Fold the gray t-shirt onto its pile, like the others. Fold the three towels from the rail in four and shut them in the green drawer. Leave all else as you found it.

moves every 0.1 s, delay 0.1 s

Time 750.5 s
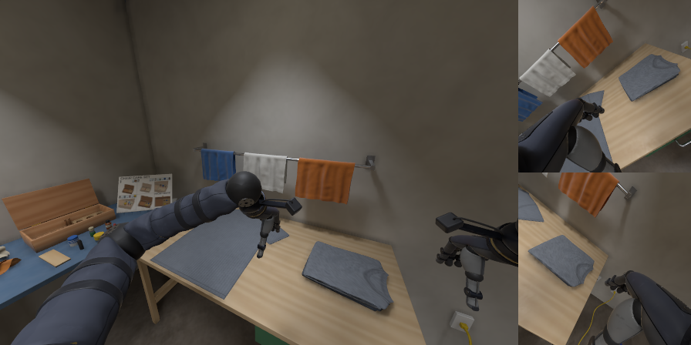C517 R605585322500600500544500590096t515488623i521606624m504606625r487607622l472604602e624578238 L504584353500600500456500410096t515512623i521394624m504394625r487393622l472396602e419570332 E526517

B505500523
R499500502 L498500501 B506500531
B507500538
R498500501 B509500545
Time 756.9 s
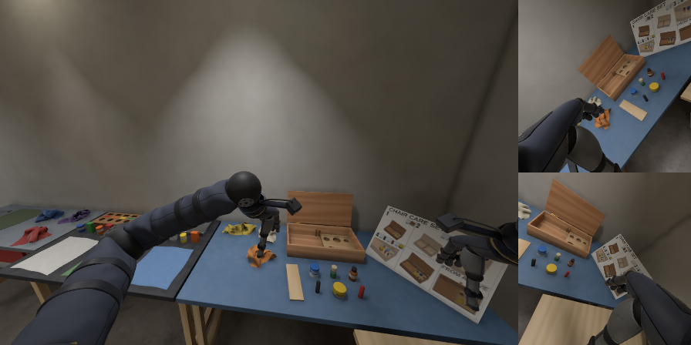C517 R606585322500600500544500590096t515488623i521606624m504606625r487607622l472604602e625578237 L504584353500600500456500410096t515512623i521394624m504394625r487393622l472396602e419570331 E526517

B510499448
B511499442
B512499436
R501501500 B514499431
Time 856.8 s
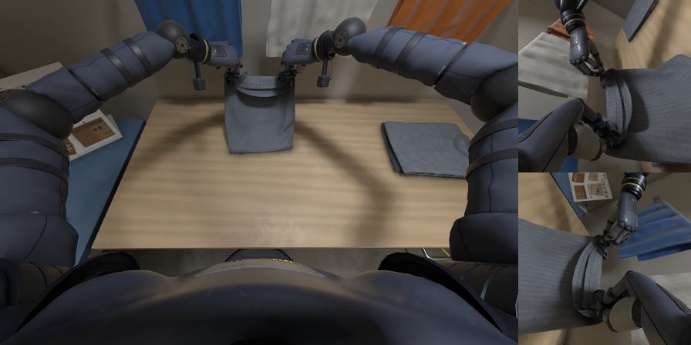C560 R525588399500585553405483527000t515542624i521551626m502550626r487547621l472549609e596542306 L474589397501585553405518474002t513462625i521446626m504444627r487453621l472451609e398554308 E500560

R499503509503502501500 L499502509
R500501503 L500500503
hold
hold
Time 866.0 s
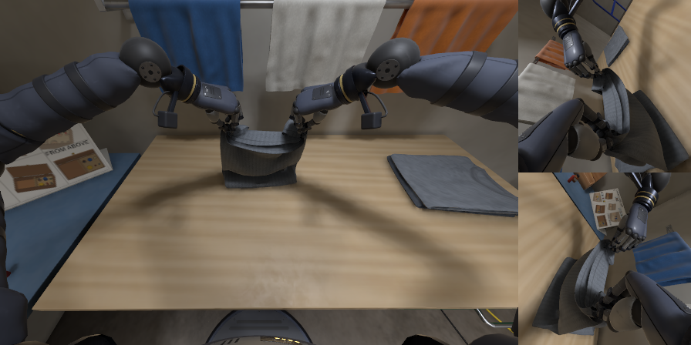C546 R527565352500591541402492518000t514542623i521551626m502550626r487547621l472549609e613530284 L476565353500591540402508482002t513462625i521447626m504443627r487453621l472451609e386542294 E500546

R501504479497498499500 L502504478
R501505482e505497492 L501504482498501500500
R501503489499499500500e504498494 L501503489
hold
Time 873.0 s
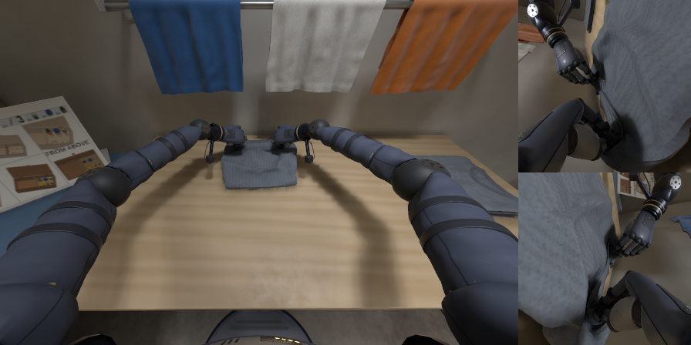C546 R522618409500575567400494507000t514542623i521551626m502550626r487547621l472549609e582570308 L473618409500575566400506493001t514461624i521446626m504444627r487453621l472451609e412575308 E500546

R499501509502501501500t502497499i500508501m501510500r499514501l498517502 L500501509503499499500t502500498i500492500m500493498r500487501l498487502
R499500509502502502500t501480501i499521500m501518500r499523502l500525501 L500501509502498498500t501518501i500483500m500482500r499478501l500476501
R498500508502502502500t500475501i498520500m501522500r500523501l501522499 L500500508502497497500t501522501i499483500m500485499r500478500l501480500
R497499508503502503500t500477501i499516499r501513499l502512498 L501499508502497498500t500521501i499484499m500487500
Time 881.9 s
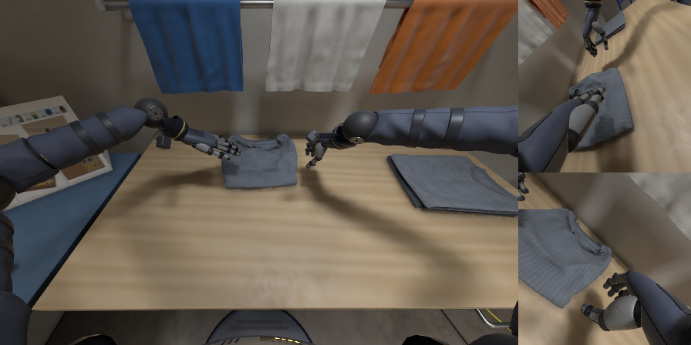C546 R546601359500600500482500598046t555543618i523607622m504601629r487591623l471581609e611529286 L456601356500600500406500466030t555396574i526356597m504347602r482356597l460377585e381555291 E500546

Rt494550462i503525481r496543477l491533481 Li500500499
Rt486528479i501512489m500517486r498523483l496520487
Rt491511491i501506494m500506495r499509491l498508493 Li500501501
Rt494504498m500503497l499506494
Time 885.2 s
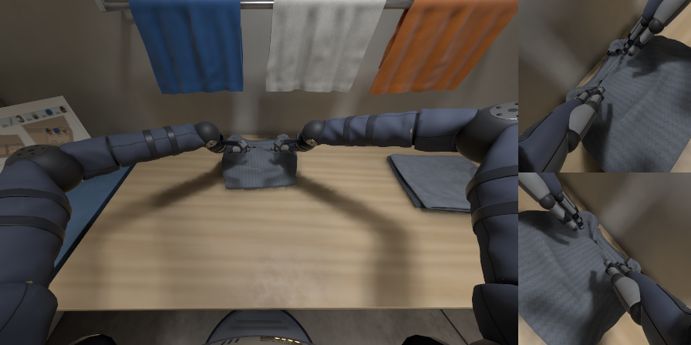C546 R525618374500600495470505595030t555604575i527644597m504653602r482645597l460623585e590539305 L472619373500600495469495405030t556396574i527357597m504347602r482356597l460377585e400558306 E500546

R500511506 L500511506
R500509508500499500500 L500509507e507502504
R500507509 L500508509
R500506509 L500506510
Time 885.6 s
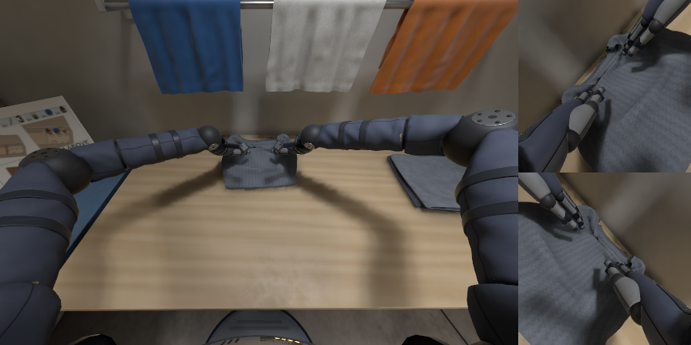C546 R526623377500600495469505595030t555604575i527644597m504653602r482645597l460623585e588542307 L472624376500600495469495405030t556396574i527357597m504347602r482356597l460377585e402560306 E500546

R500503511 L500503511
R500501513500500501500 L500500512
R500500515 L500499514
R500499516 L500499516
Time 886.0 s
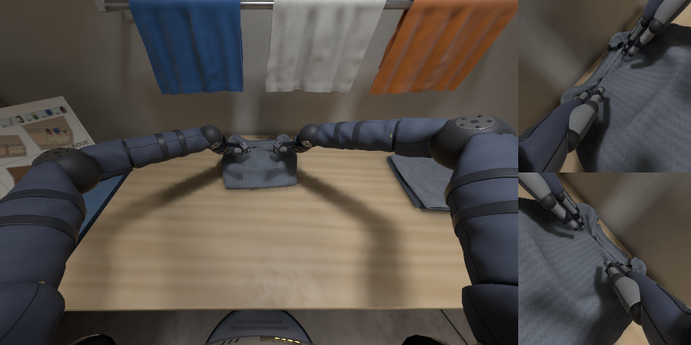C546 R526625382500600494469505595030t555604575i527644597m504653602r482645597l460623585e586545308 L472626381500600495469495405029t556396574i527357597m504347602r482356597l460377585e405561308 E500546

R500499517 L500499517
R500498517e488504505 L500498517
R500495516 L500495516
R500492515 L500492516
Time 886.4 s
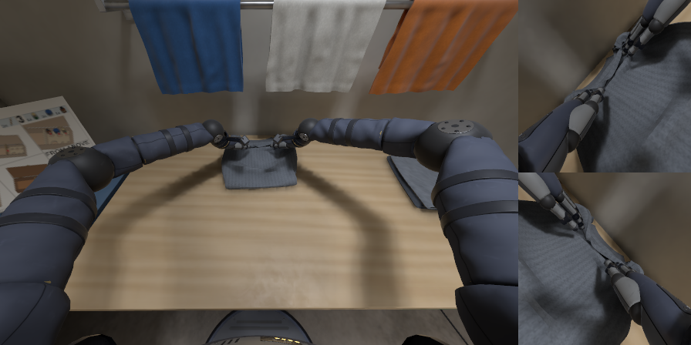C546 R526625389500600494469505595030t555604575i527644597m504653602r482645597l460623585e581548310 L472625388500600494469495405029t556396574i527357597m504347602r482356597l460377585e410562310 E500546

R500492516 L500492516
R500494516 L500493516
R500497516 L499497516
R499499517 L500500516
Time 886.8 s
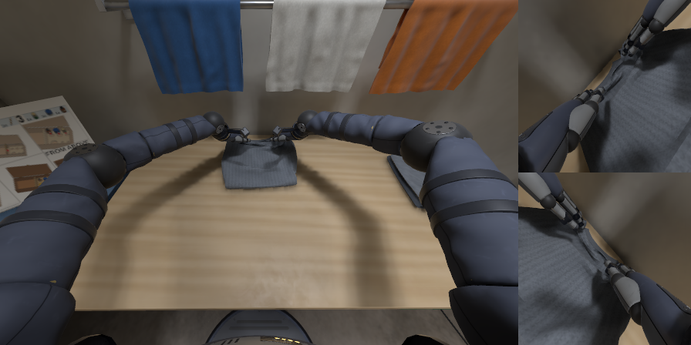C546 R526621396499600494469505595030t555604575i527644597m504653602r482645597l460623585e577550312 L472622395500600495469495405029t556396574i527357597m504347602r482356597l460377585e415561312 E500546

R500502517 L500502517
R500503517 L500502517
R500505517 L500504517
R500506517 L500506517
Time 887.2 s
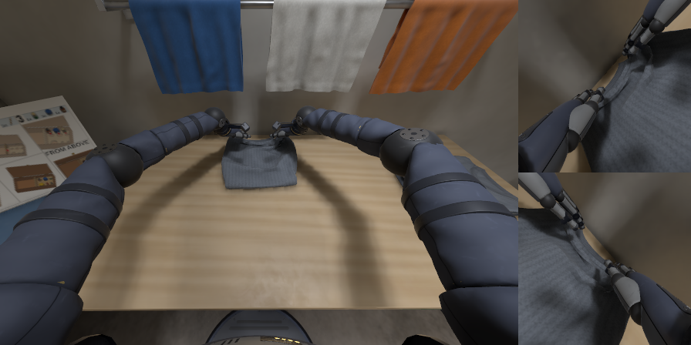C546 R526622404499600494469505595030t555604575i527644597m504653602r482645597l460623585e569555314 L472622403500600494469495405029t556396574i527357597m504347602r482356597l460377585e424563314 E500546

R499505514 L500506514
R500504509 L500504509
R500500504 L500500504
R500496501 L500496501
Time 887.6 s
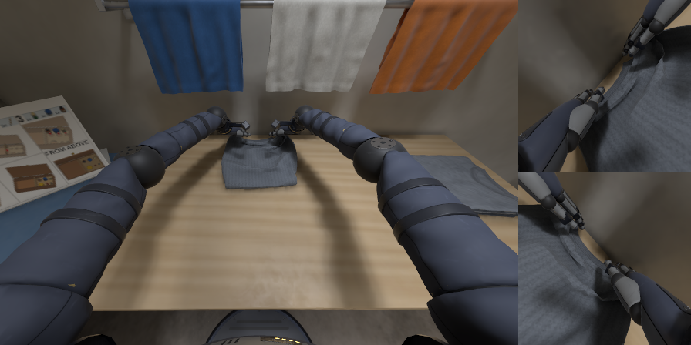C546 R525624409499600494469505595030t555604575i527644597m504653602r482645597l460623585e559561315 L472625408500600494469495405029t556396574i527357597m504347602r482356597l460377585e434565315 E500546

R500491500 L500491500
R501488500 L500489499
R500486500 L500486499
R499486499 L499485499
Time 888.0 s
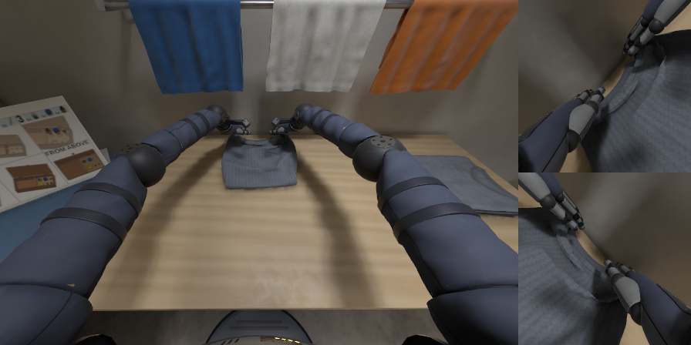C546 R526621410500600495469505595030t555604575i527644597m504653602r482645597l460623585e559559315 L472622409500600495469495405029t556396574i527357597m504347602r482356597l460377585e434564315 E500546

R500484499 L500484499e495488500
R500484499 L500485499
R501490499 L500489500
hold
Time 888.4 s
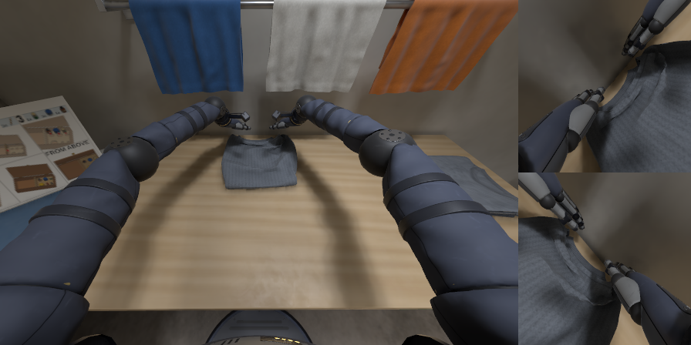C546 R526615410500600495469505595030t555604575i527644597m504653602r482645597l460623585e561556315 L472615409500600495469495405030t556396574i527357597m504347601r482356597l460377585e432560316 E500546

L500500500
hold
hold
R500499492501501500500 L500498492501500500500
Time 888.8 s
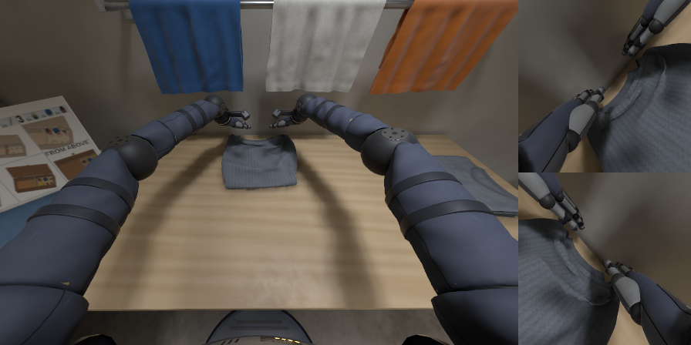C546 R526614409500600495469505595030t555604575i527644597m504653602r482645597l460623585e561555315 L472614408500600495469495405030t556396574i527357597m504347601r482356597l460377585e431559315 E500546

R500498484502502500500 L500498483502501500500
R502497478502503500500e532475493 L500497477502502499500
R501497475502503500500e528475492 L501497474502502499500
R502498474503503500500e526477491 L500498472502501499500
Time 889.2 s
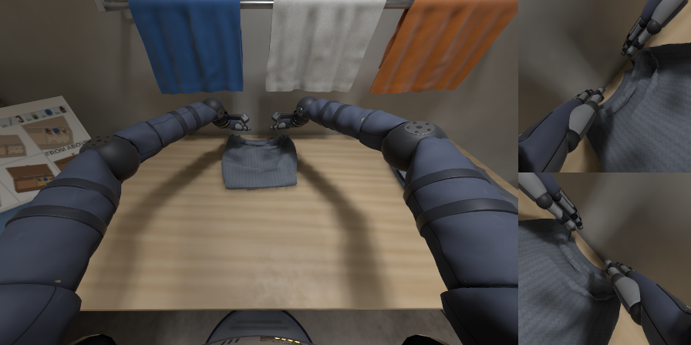C546 R525613404500600497471503596030t555604575i527644597m504653602r482645597l460623585e571549313 L472614403500600497468498405030t556396574i527357597m504347601r482356597l460377585e421558314 E500546

R501498472503504501500 L501498471503502499500
R502497470503504501500 L501497469503502499500
R501497468503504500500 L501497467503502498500e474494489
R501497468503504500500 L501497467503502498500
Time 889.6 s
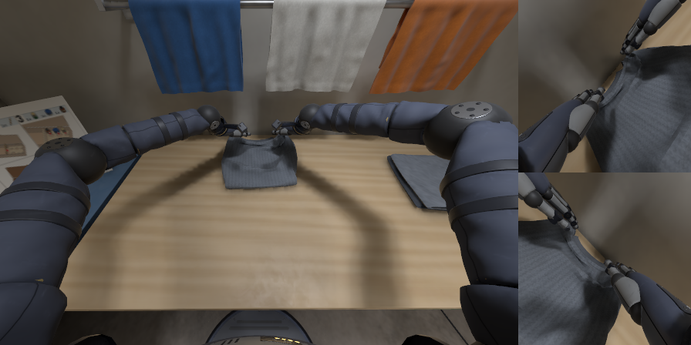C546 R526612392499600502477497597030t555604575i527644597m504653602r482645597l460623585e582539309 L473613390501600502465503406030t556396574i527357597m504347601r482356597l460377585e407556309 E500546

R501498468503504501500 L500497466503503499500
R502499468503504501500 L500498466502502499500
R501497469503504501500 L501498468502502499500
R501497470502504500500e512494491 L501497469502502499500
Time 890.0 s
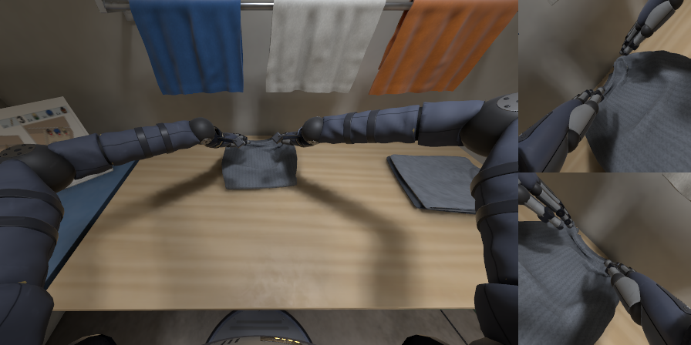C546 R527612378499600508483492598030t555604575i527644597m504653602r482645597l460623585e591534304 L473612376504600507462508408030t556396574i527357597m504347601r482356597l460377585e396556303 E500546

R501498472502504500500e510495492 L501497470503502499500e484498489
R501498474502503500500e510498493 L500498472503502499500
R501498476502503500500e509499494 L500498475502502500500
R501499478502503500500e507499495 L501499477501502500500
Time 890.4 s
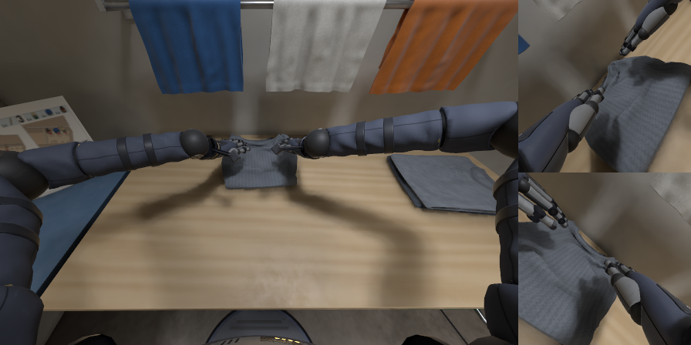C546 R527610366499599513488487598030t555604575i527644597m504653602r482645597l460623585e596532300 L473610363506599512460514409030t556396574i527357597m504347601r482356597l460377585e389555298 E500546

R501499482502502500500 L501499481501501499500
R501499490 L500499489
L500500496500501500500
L500500500
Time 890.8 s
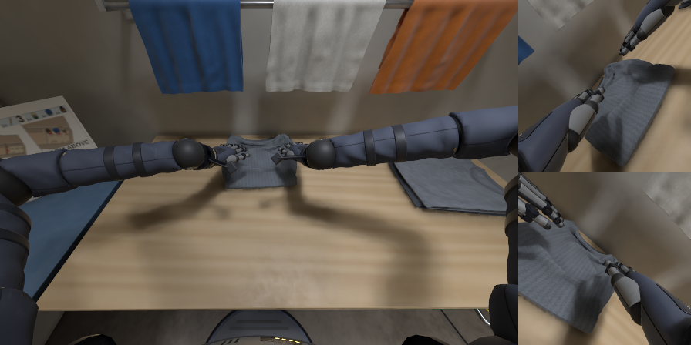C546 R528609359499599516491484598030t555604575i527644597m504653602r482645597l460623585e599532298 L473609355507599514459516410030t556396574i527357597m504347601r482356597l460377585e385556295 E500546

hold
R499500499
Lt510507505i499504506m500502503r500500501
Lt523532521i498513514m500513512r501505506l501501502
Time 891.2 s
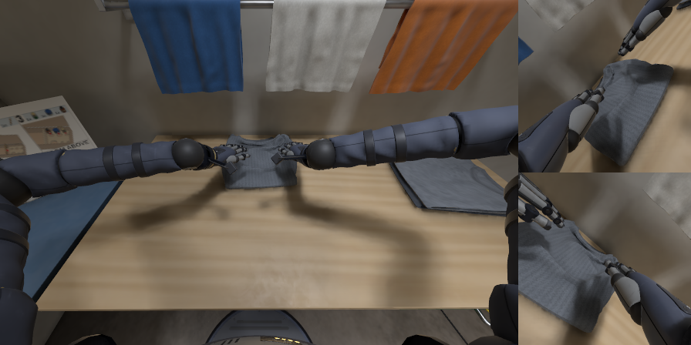C546 R528609359499599515491485598030t555604575i527644597m504653602r482645597l460623585e599532298 L473609355507599514458516411030t556396574i527357597m504347601r482356597l460377585e385556295 E500546

Lt514562539i496528523m500524518r502512511l503506508
Lt481586546i496528520m499537519r504528520l507512513
Lt442588532m499532512r504524516l509514513
Li498514506m500522506r503517510
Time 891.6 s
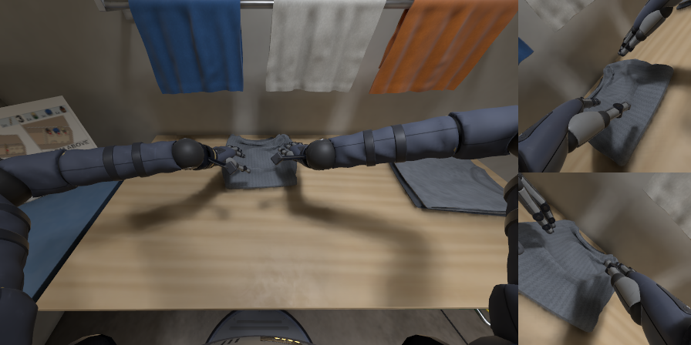C546 R527609358499599515491485598030t555604575i527644597m504653602r482645597l460623585e599532298 L473609355507599514458516411061t573451610i523381618m504371619r484368609l463382592e385556295 E500546

Lt469531500m500510502r502514505l504505504
Lt489512497r501510503l503505503
Lt494504498m500502500
Rt503499501i499498502m500499501
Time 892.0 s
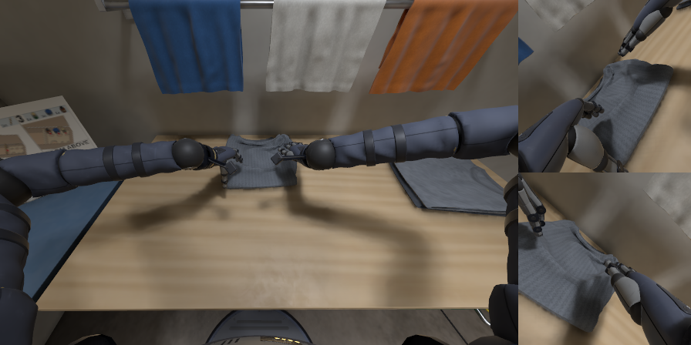C546 R527609358499599515491485598030t555604575i527644597m504653602r482645597l460623585e599532298 L473609355507599514458516411096t520511624i521394624m504393625r488391621l470393601e385556295 E500546

Rt519481511i498490510m500493506r500498503 Ll501501501
Rt521453530i496480518m500483515r502489511l502497504 Lt499501500l500501501
Rt501424544i495472522m499468520r504475519l506490511 Ll500501501
Rt457409540i496473517m499463517r504473518l509488513 Ll500499500
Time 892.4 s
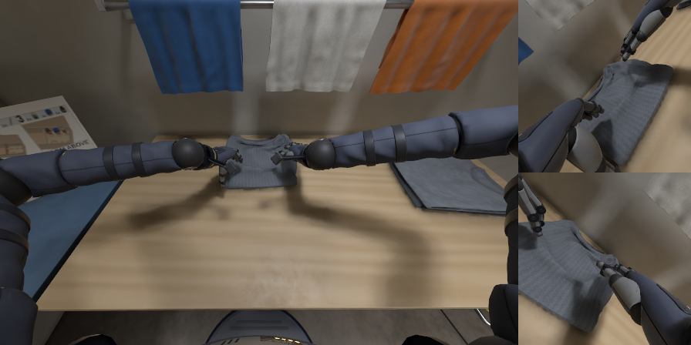C546 R527609358499599515491485598038t572588585i525635606m505646608r483642601l460622586e599532298 L473609355507599514458516411096t515512623i521395624m504394625r488393621l472396602e385556295 E500546

Rt445426523m500473510r503479512l509486512
Rt455460506i499490504m500485503r502484507l506493506
Rt480480497i500496502m500493501
Rt490492498l502497502
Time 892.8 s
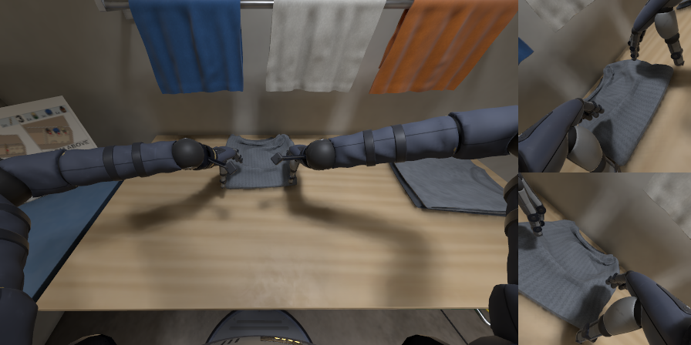C546 R527609358499599515491485598096t526496625i521608623m504610625r487613620l470608600e599532298 L473609355507599514458516411096t515512623i521395624m504394625r488393621l473397603e385556295 E500546

Rt494497499i500497501r500497500l501497502 Lt500499500i500501501m500501500r500502500l499501501
Rt496512501i500485502m500491500r500490500l501493504 L500501500t500491501i500514501m500509500r500510500l500508504
R501501500t498512501i500487501m500488500r500488500l500490505 Lt500488501i500517501m500512500r500513500l500510505
R501502500t499513500i500487500r500488500l500490505 L500502499t500485501i500513500m500512500r500512500
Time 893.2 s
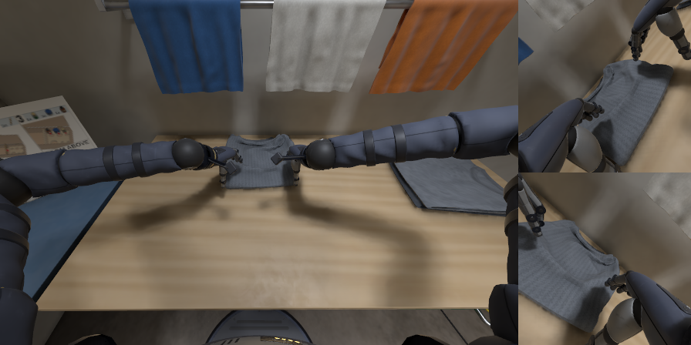C546 R527609358499599515491485598096t516492624i521601625m504604626r488604622l472601604e599532298 L473609355507599514458516411096t515510623i521398625m504396625r488396621l472399604e385556295 E500546

R500503499t500509500i500489500m500489500r500488500l500490503 L501503499t500487500i500511500m500512500r500513500l500509503
R500503499t500511500i500488500m500488500r500488500l501489502 L500503499t500487500i500513500m500512500r500513500l500511502
R500503499t500513500i500488500m500488500r500488500l500487501 L500503500t500487500i500513500m500512500r500512500l500512501
R500503500t500511500i500495500m500488500r500488500l500495500 L500503499t500489500i500505500m500512500r500511500l500507500
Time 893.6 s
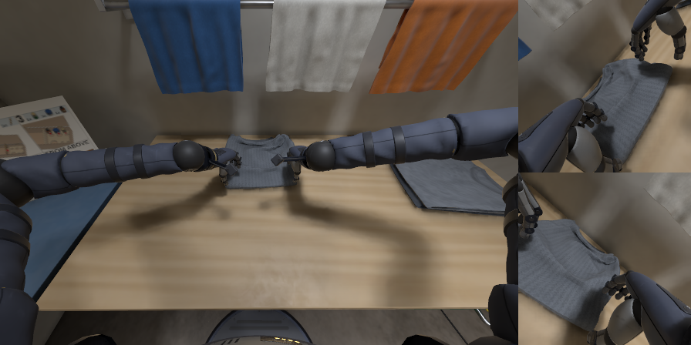C546 R528611358499599515491485598065t515507625i521584626m504589626r488588622l472587609e599533299 L473611355507599514458515411063t515493624i521417625m504412625r488413621l472413609e385556295 E500546

R500504499t500503500i500495500m500495500r500495500l500496500 L501503499t500496500i500503500m500505500r500505500l500503500
R500504499t500502500i500497500m500494500r500495500l500498500 L500503499t500498500m500505500r500504500l500503500
R500503499t500499500i500499500m500499500 L500504499t500499500i500502500m500501500
R500503500t500509498i500496499m500496499 L500504499t500488498i500507499m500504499
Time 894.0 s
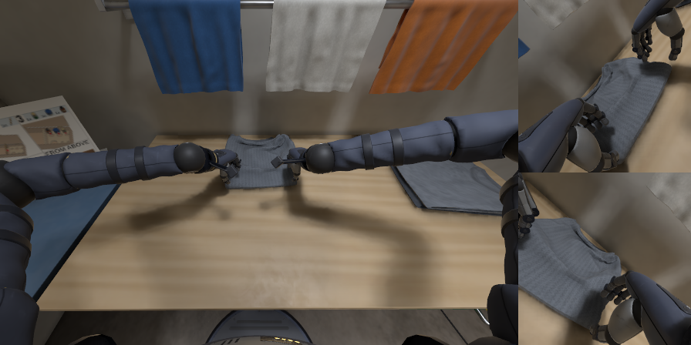C546 R528612358499599515491485598047t515515625i521577625m504579626r488578622l472580609e599534299 L473612354507599514458516411046t515484624i521424625m504422625r488423621l472420609e385557295 E500546

R500504499t500502500i500499500m500498500 L501504499t500496500i500502500m500501500
R500504499t500509499i500494499m500496499 L501504499t501488498i500506499m500504499
R501504499t500498500i500501500m500499500 L500504499t500505501i500496501m500500501
R501504499t500498500 L500503499
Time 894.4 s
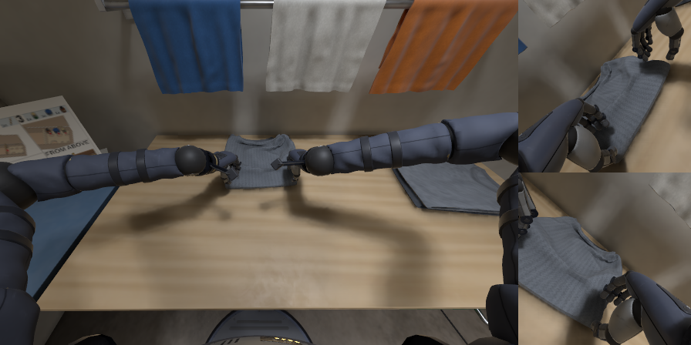C546 R528614358499599515491485598039t515520624i521574625m504575625r488576622l472578609e599535299 L474614354507599514458516411035t515477624i521428625m504425625r488424621l472422609e385558295 E500546

R500503499 L500503499
R500503500m500501500 L501503499
R500503500500500501500 L501503499
R500503499 L500503499
